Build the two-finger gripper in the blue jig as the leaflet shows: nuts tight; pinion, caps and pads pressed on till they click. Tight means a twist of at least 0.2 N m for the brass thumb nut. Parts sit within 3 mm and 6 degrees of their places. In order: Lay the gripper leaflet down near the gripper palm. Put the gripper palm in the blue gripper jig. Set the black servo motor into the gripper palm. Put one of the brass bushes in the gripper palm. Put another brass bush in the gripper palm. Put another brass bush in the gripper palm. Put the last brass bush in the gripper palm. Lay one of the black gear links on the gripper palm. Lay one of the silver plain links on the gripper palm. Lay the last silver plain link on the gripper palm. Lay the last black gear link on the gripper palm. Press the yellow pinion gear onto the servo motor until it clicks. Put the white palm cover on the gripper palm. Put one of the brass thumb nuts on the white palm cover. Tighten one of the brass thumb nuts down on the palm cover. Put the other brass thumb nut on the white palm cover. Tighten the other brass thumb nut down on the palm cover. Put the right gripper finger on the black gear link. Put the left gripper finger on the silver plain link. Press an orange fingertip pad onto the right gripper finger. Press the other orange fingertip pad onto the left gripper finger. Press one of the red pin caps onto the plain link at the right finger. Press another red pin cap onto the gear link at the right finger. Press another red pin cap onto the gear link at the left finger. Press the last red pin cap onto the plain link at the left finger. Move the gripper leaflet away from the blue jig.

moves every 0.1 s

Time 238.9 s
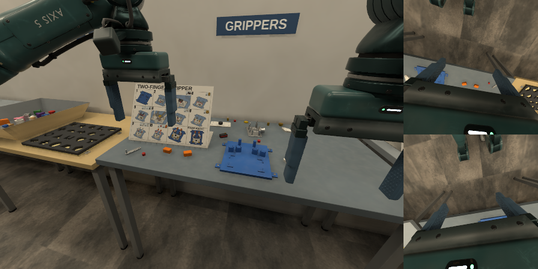C527 R549547293500600499403500524110e611526270 L472538331500600501403500523110e410517305 E514526

hold
R500498500 L500498500
R500492500e500492500 L500492500e500492500
R500484500e500483500 L500484500e500483500
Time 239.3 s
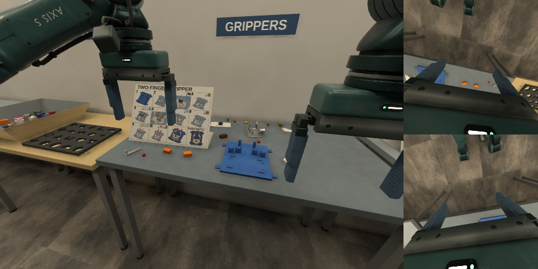C527 R549546293500600499403500524110e611526270 L472538331500600501403500523110e410517305 E514526

R500477500e500478500 L500477500e500478500
R500473500e499476500 L500473500e502476500
R500475500e499477500 L500475500e501477500
R500479500e500479500 L500478500e500479500
